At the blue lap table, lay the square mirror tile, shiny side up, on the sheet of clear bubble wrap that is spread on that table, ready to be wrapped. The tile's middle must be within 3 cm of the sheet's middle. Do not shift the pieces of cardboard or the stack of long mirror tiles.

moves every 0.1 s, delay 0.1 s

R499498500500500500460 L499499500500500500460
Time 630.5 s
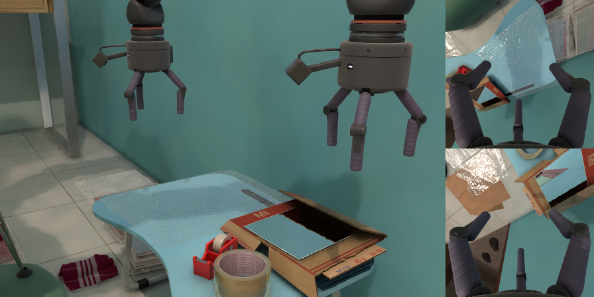C517 R546544381500600500447500585102e507412348 L465548462500600500447500585102e429407470

R499500501500501500460 L504501498500501499460
R500504503501501499460 L511504495501503499460
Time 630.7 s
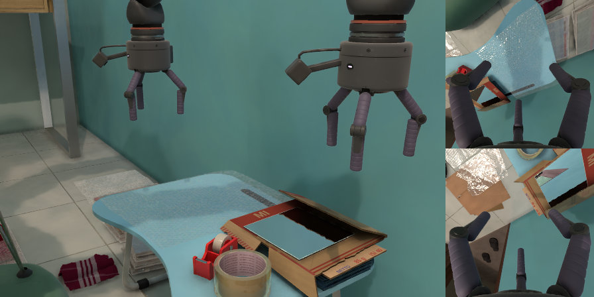C517 R546544381500600500447500585102e507412348 L465548462500600500447500585102e429407470

R500510507502503499500 L524509489502507497500
R500517511504504498500 L536515484503511496500
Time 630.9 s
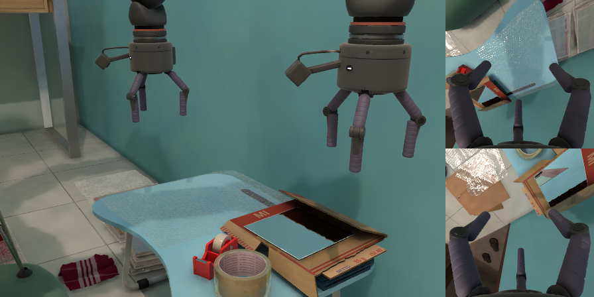C517 R547546382501600501448500585093e507413349 L468549461501600501450500586095e432409468

R500524515505506497460 L546520479503514495460
R500529518506506497460 L552522477504515494460
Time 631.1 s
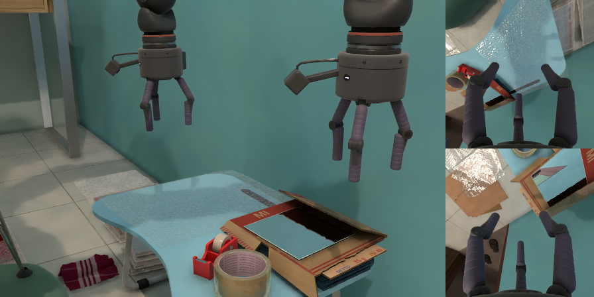C517 R547550385502600503451498587061e507417350 L476553457504600502457500590059e436413465

R501532520507507496461 L554522477504516493463
R501534521507508496500 L554523476504516493500
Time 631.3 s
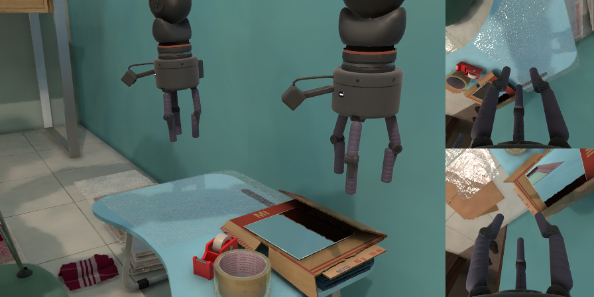C517 R547555388504600507454495589056e507422351 L485557453507600504465499594029e441419459

R501534521507508496500 L554523477504516493500
R500534522507508496500 L555523476504516493500
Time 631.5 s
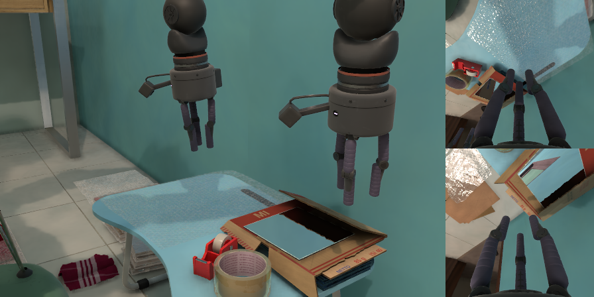C517 R547562392506599511459493591022e507428353 L494561449511599505474498597022e445425454

R500534522508508496500 L554524477504516493500
R500534522508508496500 L553526477504516493500
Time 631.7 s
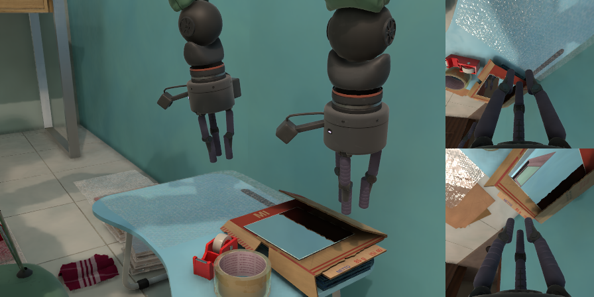C517 R548568396509599515463490592022e506434354 L504566445515599506483496599022e449431449

R501531520507508496500 L551529478504516493500
R501528518506507497500 L548532479504516493500
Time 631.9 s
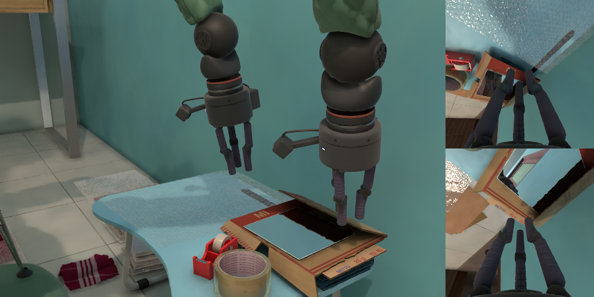C517 R548574399512598519467486593022e505441356 L513571441519598507493494600022e452439443

R501522514505505497500 L539531483503513494500
R500516510504504498500 L529525487503510495500
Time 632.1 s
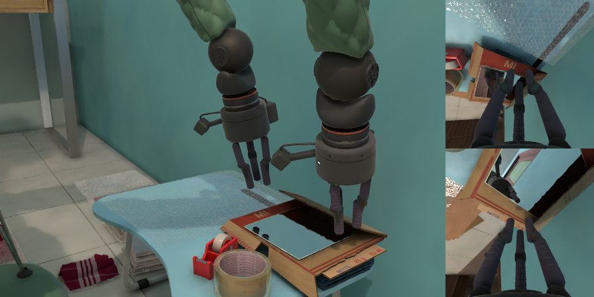C517 R548579402514597521470484594022e504446357 L520577438523597507501492600022e453448438

R500508506 L518516493502507496500
R499503503 L509507497
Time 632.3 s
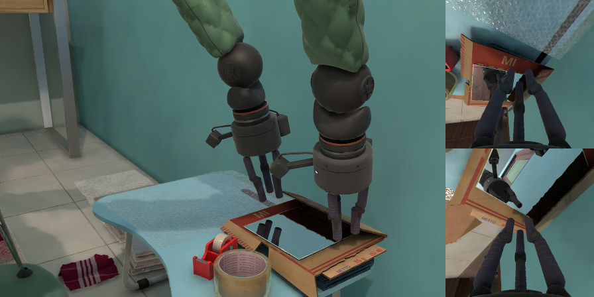C517 R548581403515596523472482594022e503449358 L524581436525597507506491599022e453454434

hold
hold
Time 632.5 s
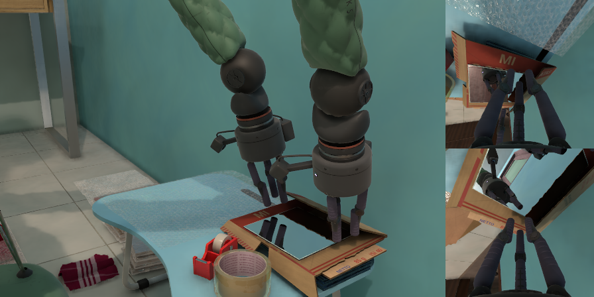C517 R548581403515596523472482594022e503449358 L525581436526596507507491599022e452456434

hold
hold
hold
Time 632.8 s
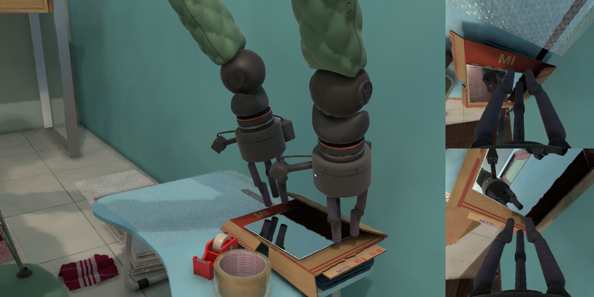C517 R548582403515596523472482594022e503449358 L525582436527596507507491599022e452456434

R498497500
R498496500 L498496500
hold
R498496501
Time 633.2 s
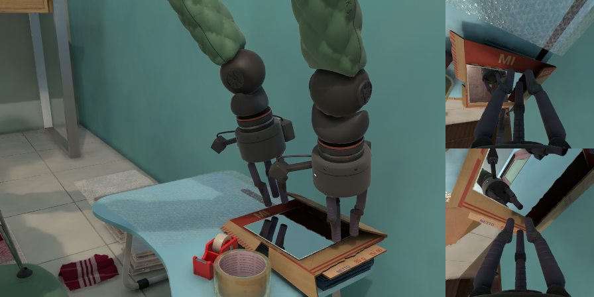C517 R548581403515596523472482594022e503449358 L525581436526596507507491599022e452455434

hold
hold
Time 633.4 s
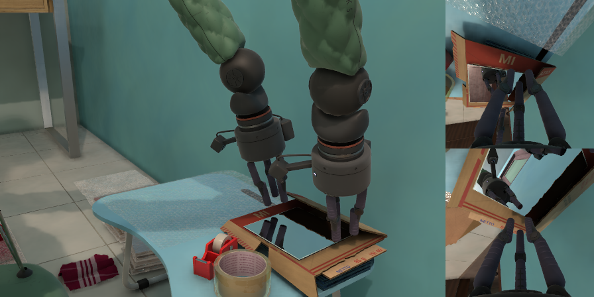C517 R548581404515596523472482594022e503448358 L525581436526596507507491599022e452455434

hold
R499503500 L499503500
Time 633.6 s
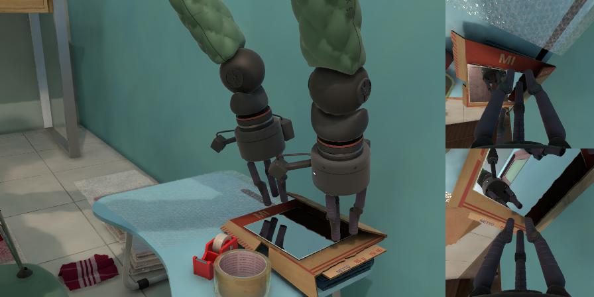C517 R548581404515596523472482594022e503448358 L525581436527596507507491599022e452455434

R499508500 L499508499500499500500
R498513501 L498512498
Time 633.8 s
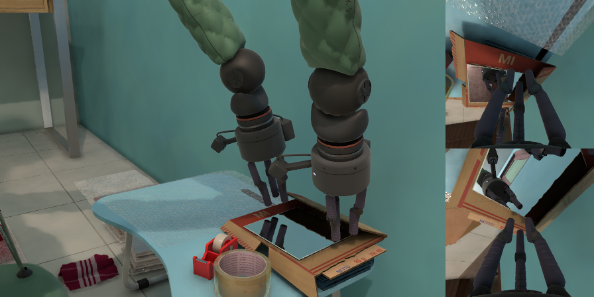C517 R548582404515596523472482594022e503450358 L525582436527596507507491599022e452457434

R498513501500499499500 L498512498
R499508501 L499507499500499499500
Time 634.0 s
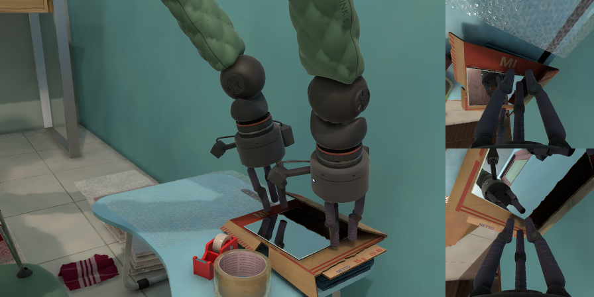C517 R548585404515596523472482594022e502453359 L525585436526596507506491599022e451460433

R499503500
hold
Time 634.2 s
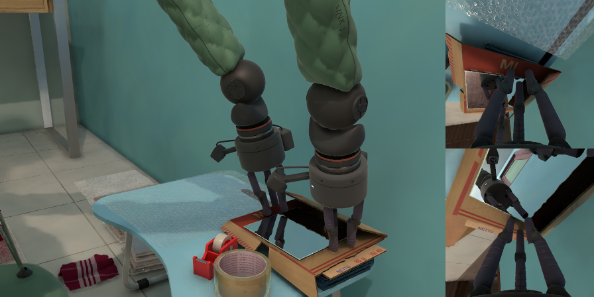C517 R548586404516596523471482594022e501454359 L525586435527596508505491599022e451461432

hold
R498497500 L499497499
R498496500 L499495499
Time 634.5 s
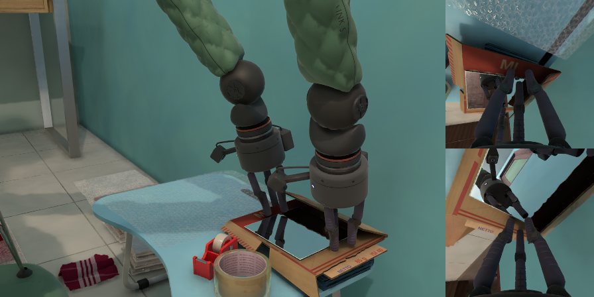C517 R548586404516596523471482594022e501454359 L525586435527596508505491599022e451461432

R498496501 L500496498
R498498502 L501498498
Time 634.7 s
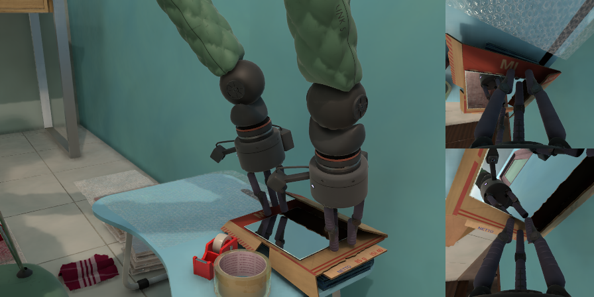C517 R548586404516596523471482594022e502454359 L525585435527596508505491599022e451461432

R497499503 L501500497
R496500504 L501500497
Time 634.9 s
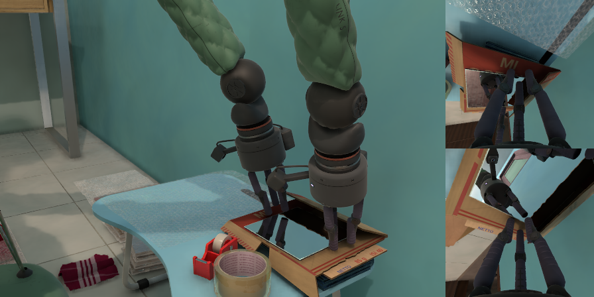C517 R548586404516596523471482594022e501454359 L526586435527596508505491599022e451462431

hold
hold
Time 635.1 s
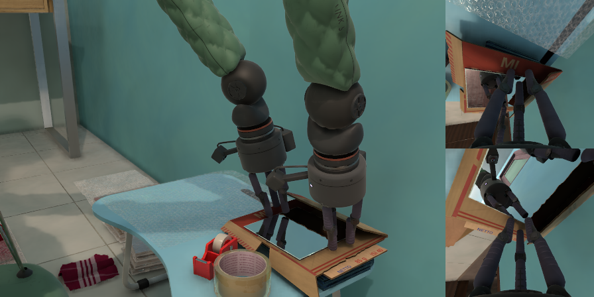C517 R547586405516596523471482594022e501454359 L526586434526596508505491599022e451462431

L500498498
hold
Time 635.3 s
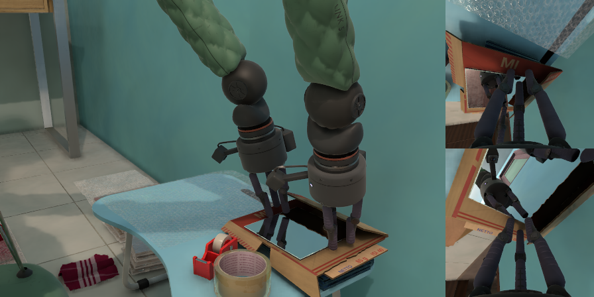C517 R548586405516596523471483594022e501454359 L526586434526596508505490599022e451462431

hold
R496497502 L500496499e498503498
R495494503 L499494500
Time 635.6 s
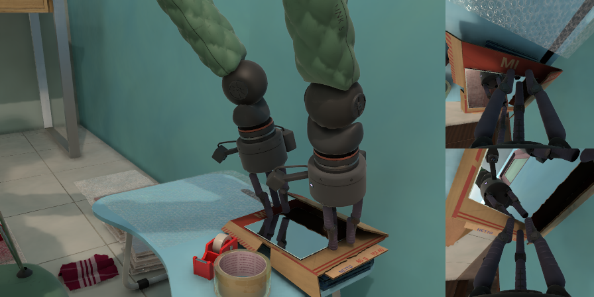C517 R548586405516596523471483594022e501454359 L526586434526596508505490599022e451462431

R493491505 L497491502
R491490507 L496489504
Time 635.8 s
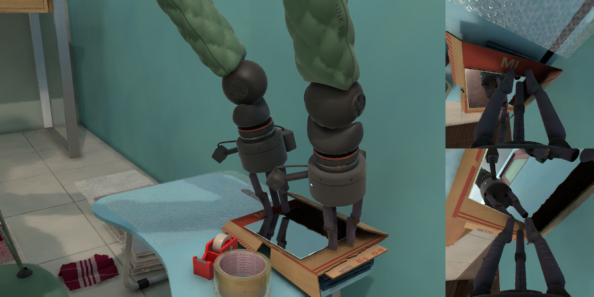C517 R548585405516596523471483594022e501453360 L526585434526596508505490599023e451461431

L496491503
hold
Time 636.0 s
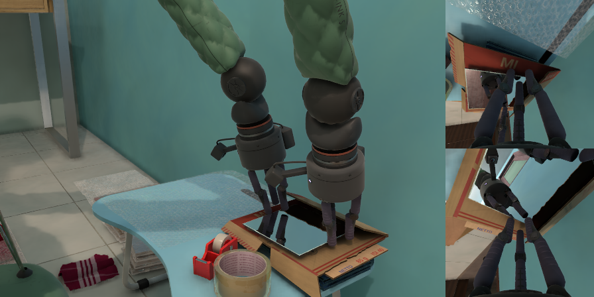C517 R547584406516596523471483594022e502451360 L525584435526596508505490599023e451459433

R495497502
L500497499
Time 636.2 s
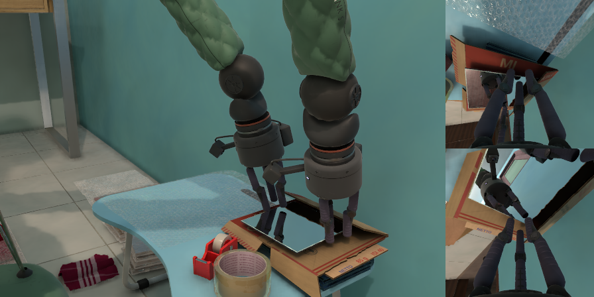C517 R546584406516596522471483594022e502451360 L525584436526596508506490599023e451458433

hold
R496498502
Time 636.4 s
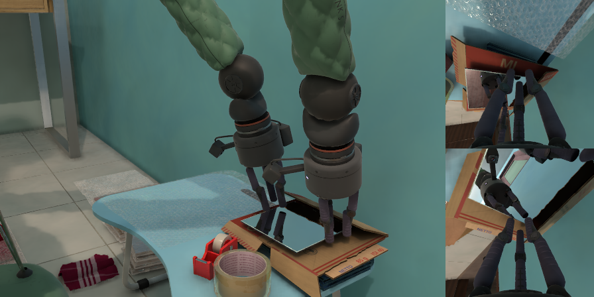C517 R546583406516596522471483594022e502451360 L524584436526596508506490599023e451458433

R493498506 L497497503
R487498513 L491497510
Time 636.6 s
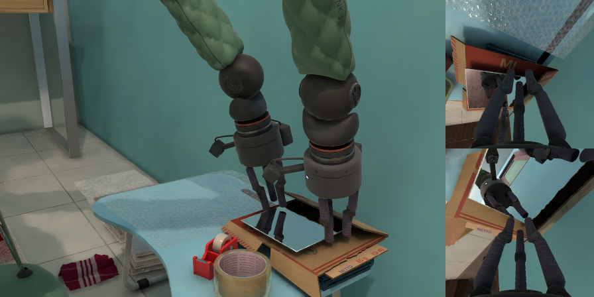C517 R546583407516596522471483594022e502451360 L524584436526596508506490599023e451458433

R477498523 L481497521
R467498534 L472497532
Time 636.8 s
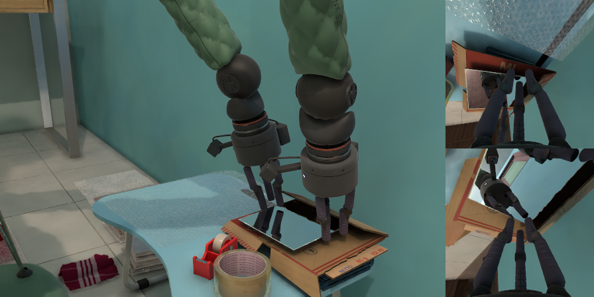C517 R544583410516596522471483594022e501450362 L522583439526596508505490599023e450457436

R460498542 L464497539
R457498546e485499534 L461497543
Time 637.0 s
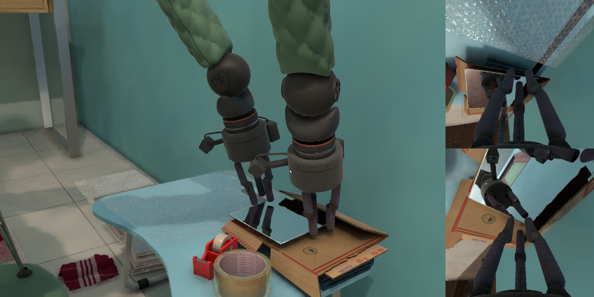C517 R538583416516596522471483594022e499450367 L516583446526596508505490599023e448454442

R456498547 L460497544
R455498548 L459498545
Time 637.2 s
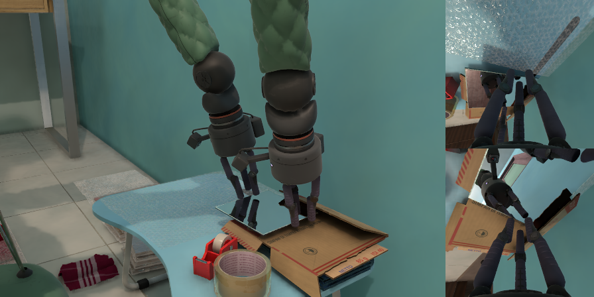C517 R531583424516596522471483594022e496449373 L510583453527596508506490599023e444452449

R455498548 L459498545
R455498548 L459498545
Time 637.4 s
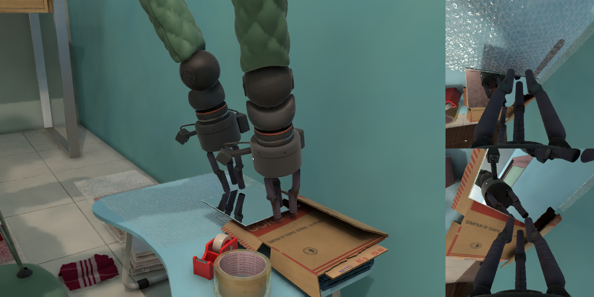C517 R525583432516596522471483594022e492450379 L503583462527596508505490599023e440450455

R455498547 L459498544
R455498547 L459498544
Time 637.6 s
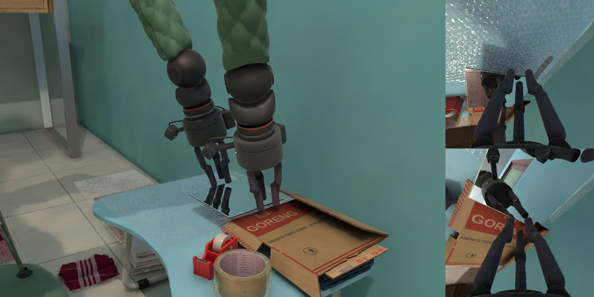C517 R518583440516596522471483594022e488450385 L496583470527596508505490599023e435449461

R457501545 L460501542
R461507542 L464506538
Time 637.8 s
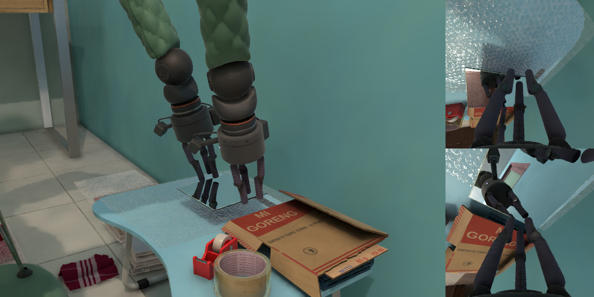C517 R511583448516596522471483594022e483451390 L489583477527596508505490599023e430448466

R469515533 L471514529
R479523521 L482522517
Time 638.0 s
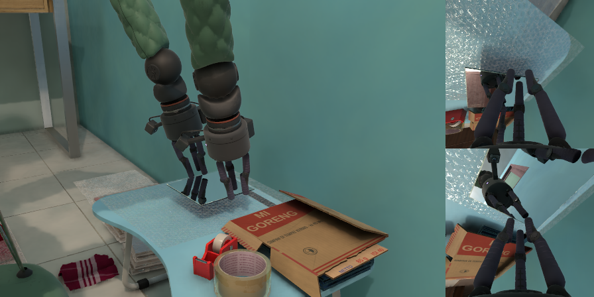C517 R505586454516596522471484594022e478454395 L484586484527596508505490599023e426450471

R489524510 L492525506
R495520504 L497521500
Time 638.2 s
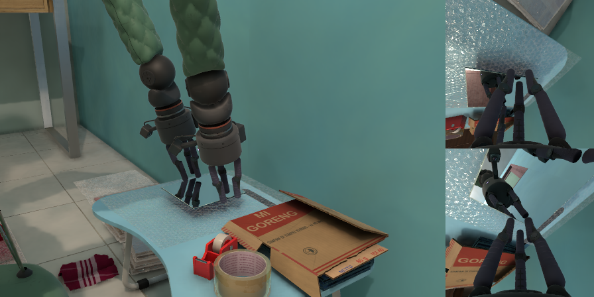C517 R503591456516596522471484594022e475460396 L482590486527596508505491599023e425454472

R498512501 L499513498
R500504499 L498505499
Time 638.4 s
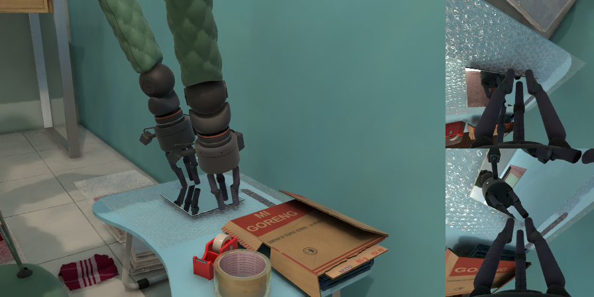C517 R503593456516596522471483594022e474463396 L482593486526596508505490599023e425457471

R501496496 L497496501
R502489494 L495488503
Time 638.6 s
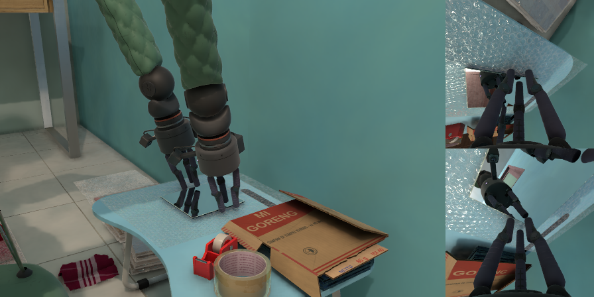C517 R503594456516596522471483594022e474464396 L481594486527596507505491599022e425457472

R503485494 L495485505
hold
